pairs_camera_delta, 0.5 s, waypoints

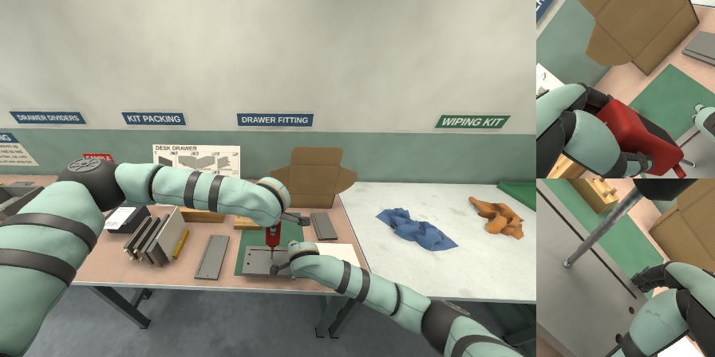R 83 284 618, 2 81 59, 2 -59 81, 81, tips 13 -17 100, 18 92 102, 3 91 105. L 14 134 511, 1 83 56, -3 56 -83, 35, tips 13 -15 104, 18 -62 106, 4 -63 105. Base. Camera 631, 0 -81 -59

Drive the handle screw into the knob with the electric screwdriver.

R: position x=+0 y=+0 z=+1 rotation rx=-0.1 ry=+0.1 rz=-0.1 thumb thumb_x=-2 thumb_y=+17 thumb_z=+4 index index_x=+0 index_y=-17 index_z=+4 middle middle_x=+1 middle_y=-14 middle_z=+1 | L: position x=-1 y=+4 z=+3 rotation rx=-0.3 ry=+0.0 rz=+0.0 grip=-15 thumb thumb_x=+5 thumb_y=-45 thumb_z=-22 index index_x=-1 index_y=+33 index_z=-13 middle middle_x=+1 middle_y=+16 middle_z=-5 | base forward=+0 left=+0 turn_left=+0.0
